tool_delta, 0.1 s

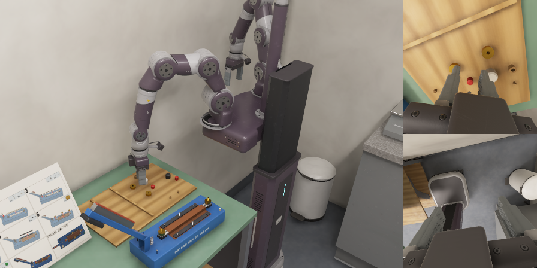R 206 874 2012, 0 100 0, 63 0 77, 94. L -195 1051 1380, 1 100 0, -34 1 94, 34. Base. Camera 1127, 2 51 86, 100 -5 0

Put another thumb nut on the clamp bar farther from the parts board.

R500500500 L521522506500501483500 B500500500
